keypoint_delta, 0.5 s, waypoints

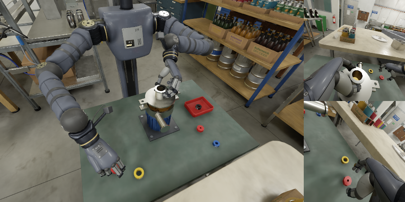R -137 531 194, 0 100 0, 76 -1 -65, 55, tips 15 11 124, 23 82 125, 6 81 125, -9 40 66, -21 39 60. L 42 375 424, -53 69 -50, -69 -1 72, 34, tips 14 -20 124, 23 -69 125, 7 -70 126, -10 -43 56, -22 -42 51. Camera 591, 1 71 70, 100 -1 0

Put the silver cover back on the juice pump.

R500499501503501496497501502t500501500i500500500m500499500r500500500l500500499 L500516501510501489490500511t505469490i498515495m499516493r500501500l501500500
